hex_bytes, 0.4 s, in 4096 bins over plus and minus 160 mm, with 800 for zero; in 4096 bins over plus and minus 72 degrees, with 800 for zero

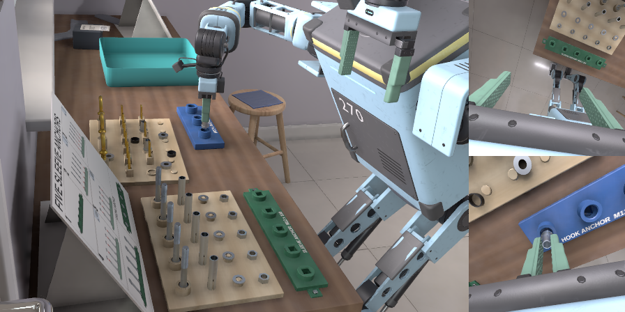R -26 606 1357, 0 100 1, -3 -1 100, 14. L 235 270 795, 0 100 0, -41 0 91, 110. Base. Camera 689, 4 47 88, 100 -9 0

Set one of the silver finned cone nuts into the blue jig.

8067F687B800800800FFF800800800800800800000800800800
